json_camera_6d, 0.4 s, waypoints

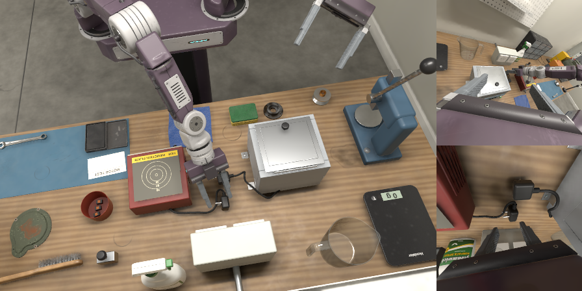R 1 154 974, 28 83 48, 90 -40 16, 55. L 249 -228 811, -46 86 22, -89 -45 -12, 110. Camera 1016, -5 -45 -89
{"right": {"position": [0.001, 0.154, 0.974], "rotation": [-0.328, -0.391, 0.860, 0.902, -0.401, 0.162], "gripper": 0.055}, "left": {"position": [0.249, -0.228, 0.811], "rotation": [0.005, 0.246, -0.969, -0.886, -0.448, -0.118], "gripper": 0.110}}

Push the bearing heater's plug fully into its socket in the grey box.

{"right": {"position": [0.003, 0.150, 0.978], "rotation": [-0.783, -0.036, 0.621, 0.349, -0.852, 0.391], "gripper": 0.055}, "left": {"position": [0.250, -0.227, 0.811], "rotation": [0.004, 0.246, -0.969, -0.887, -0.447, -0.117], "gripper": 0.110}}
